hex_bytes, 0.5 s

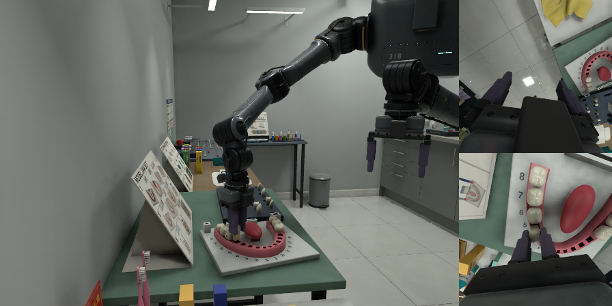R 20 380 844, -1 100 0, 73 0 69, 22. L 385 168 695, 0 100 0, -86 0 51, 94. Base. Camera 467, 0 18 98, 100 1 0

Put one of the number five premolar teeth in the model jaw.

7EF8118DD800800800FF7800800800800800800000800800800
